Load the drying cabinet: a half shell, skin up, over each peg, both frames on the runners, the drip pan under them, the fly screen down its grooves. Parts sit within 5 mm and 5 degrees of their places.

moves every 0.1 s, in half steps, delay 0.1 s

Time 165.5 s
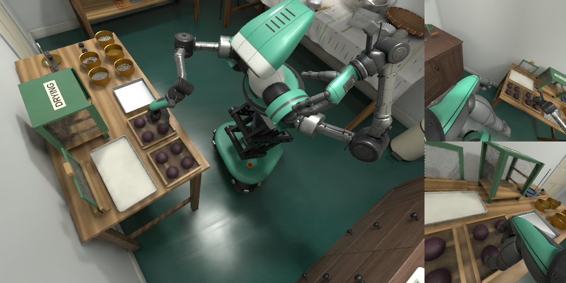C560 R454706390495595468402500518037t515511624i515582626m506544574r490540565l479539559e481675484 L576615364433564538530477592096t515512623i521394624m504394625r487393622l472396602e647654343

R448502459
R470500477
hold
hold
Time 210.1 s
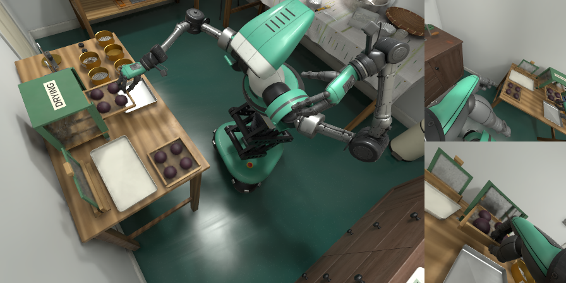C560 R416695426458587476428451450004t516536624i525555626m506555626r490543556l479539553e490671528 L575616364433564538530476592096t515512623i521394624m504394625r487393622l472396602e647654343

R465498478
R464496475
R465496478
R477496486e491492478
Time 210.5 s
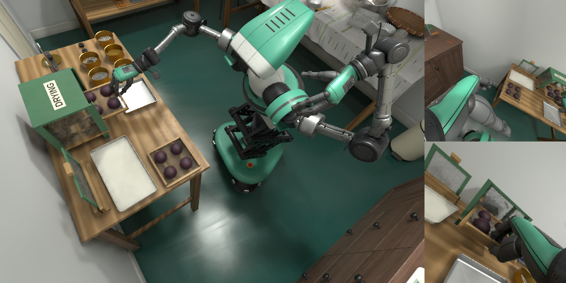C560 R408695421458587476428451450004t516536624i525555626m506555626r490543556l479539553e487670522 L575616364433564538530476592096t515512623i521394624m504394625r487393622l472396602e647654343

R493498496
hold
hold
hold
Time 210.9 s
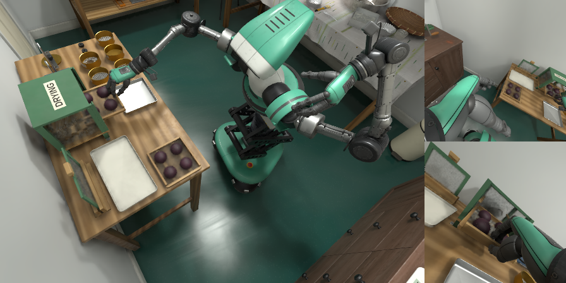C560 R408695421457587476428451451004t516536624i525555626m505555626r490543556l479539553e486669521 L575616364433564538530477592096t515512623i521394624m504394625r487393622l472396602e647654343

R488498492
R474498483
R468498476
R468498476
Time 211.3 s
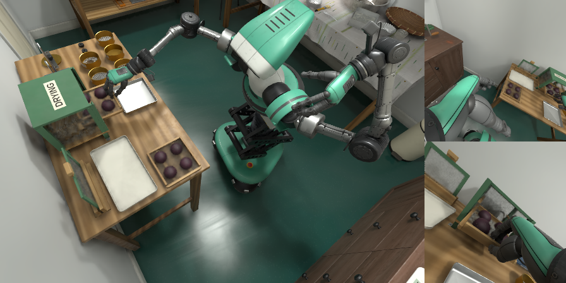C560 R403696418458587476428451450004t516536624i525555626m505555626r490543556l479539553e485669516 L575616364433564538530476592096t515512623i521394624m504394625r487393622l472396602e647654343

R467496478
R467496480
R467496478
R469496479
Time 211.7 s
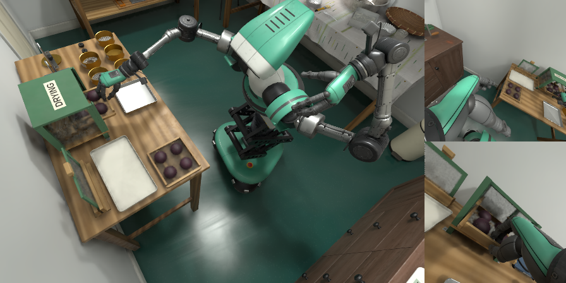C560 R397695414458587476428451450004t516536624i525555626m505555626r490543556l479539553e483669509 L575616364433564538530477592096t515512623i521394624m504394625r487393622l472396602e647654343

R482496485
R493496496
hold
hold
